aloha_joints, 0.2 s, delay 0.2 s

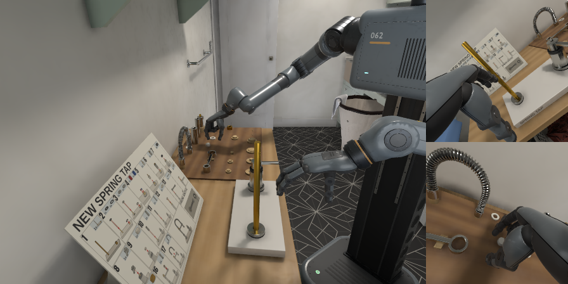R joints -29 56 2 103 21 -46 78, 413 -582 75, 17 12 -98, 57 -82 -1, 23, tips 16 19 124, 26 73 125, 6 44 75, -13 40 67. L joints 20 44 -42 119 34 -48 15, 540 46 185, 19 -18 -97, -68 68 -26, 96, tips 17 13 122, 29 -106 123, 6 -107 125, -18 -107 121. Torso joints 777. Base. Camera 983 374 570, -46 -78 -42, -85 53 -6
[0.348, 0.760, -0.731, 2.081, 0.595, -0.835, 0.258, 1.00, 0.017, 0.013, 0.122, 0.029, -0.106, 0.123, 0.006, -0.107, 0.125, -0.018, -0.107, 0.121, -0.503, 0.979, 0.039, 1.789, 0.359, -0.798, 1.368, 0.23, 0.016, 0.019, 0.124, 0.026, 0.073, 0.125, 0.006, 0.044, 0.075, -0.013, 0.040, 0.067, 0.777, 0.000, 0.000, 0.000]

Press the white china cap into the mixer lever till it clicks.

[0.347, 0.761, -0.731, 2.080, 0.595, -0.833, 0.257, 1.00, 0.017, 0.013, 0.122, 0.029, -0.106, 0.123, 0.006, -0.107, 0.125, -0.018, -0.107, 0.121, -0.435, 0.946, 0.057, 1.625, 0.328, -0.834, 1.461, 0.24, 0.016, 0.019, 0.124, 0.026, 0.073, 0.125, 0.006, 0.044, 0.075, -0.013, 0.040, 0.067, 0.777, 0.000, 0.000, 0.000]
